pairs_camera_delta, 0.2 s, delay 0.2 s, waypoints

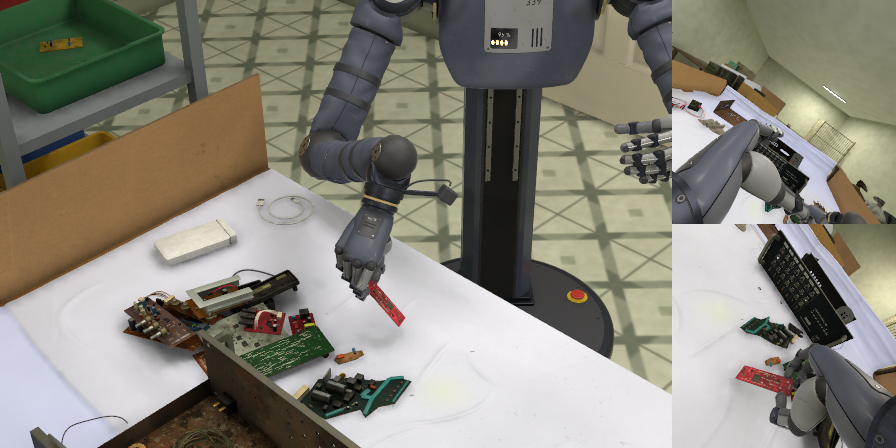R 52 108 1826, -6 79 61, -42 53 -73, 12, tips 18 27 107, 18 64 108, 6 44 69, -10 41 61, -22 40 55. L 417 -121 1611, -98 8 19, 15 -35 93, 96, tips 15 12 123, 21 -106 124, 4 -106 125, -13 -107 122, -28 -104 102. Camera 1213, -5 -82 -57

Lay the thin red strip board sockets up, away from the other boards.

R: position x=+12 y=-3 z=-12 rotation rx=+4.1 ry=-15.8 rz=+4.2 grip=-3 thumb thumb_x=+0 thumb_y=+1 thumb_z=-2 index index_x=+0 index_y=-3 index_z=-1 middle middle_x=+0 middle_y=+0 middle_z=+1 ring ring_x=+0 ring_y=-1 ring_z=+1 little little_x=+0 little_y=+0 little_z=+0 | L: position x=+0 y=+0 z=+0
